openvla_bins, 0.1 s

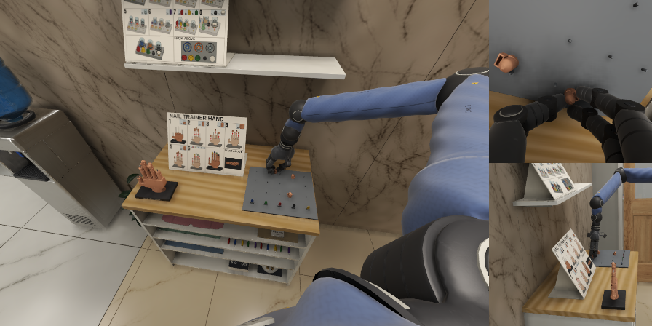R 162 31 1000, -13 61 78, -98 1 -17, 5, tips 0 -16 175, 15 17 178, -15 6 176. Head -26 43. Camera 746, 0 -72 -69

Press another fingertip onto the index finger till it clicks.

128 126 126 128 128 128 0 128 128 128 128 128 128 128 128 128 128 128
